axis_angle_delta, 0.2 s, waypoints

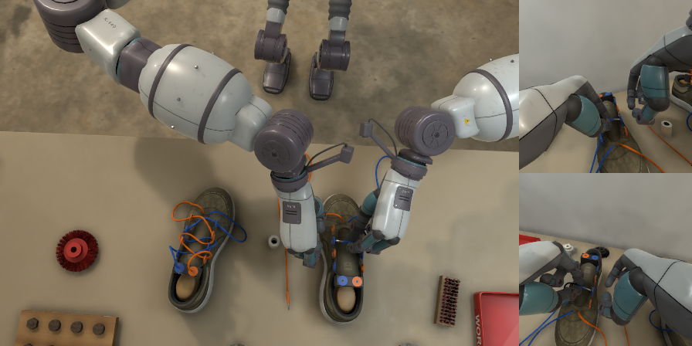R 840 88 100, 2 36 -93, 100 -6 -1, 3, tips 24 41 133, 27 76 136, 9 54 93. L 836 159 102, 40 -35 -85, -92 -16 -37, 0, tips 21 -48 153, 25 -69 155, 9 -55 79. Base. Camera 980 5 1023, -27 -6 -96, -16 99 -1

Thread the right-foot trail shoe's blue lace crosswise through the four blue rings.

right position: 0.0 0.6 -0.5; rotation: -0.98 -0.20 0.06 0.5; gripper: 0.4; thumb: 0.0 0.0 0.0; index: 0.0 -0.1 0.0; middle: 0.0 0.0 0.0
left position: 0.0 -0.8 -0.1; rotation: -0.66 -0.12 0.74 1.2; gripper: 0.0; thumb: 0.2 -1.3 -0.5; index: 0.1 1.2 -0.5; middle: 0.0 0.0 0.0
base: 0.0 0.0 0.0
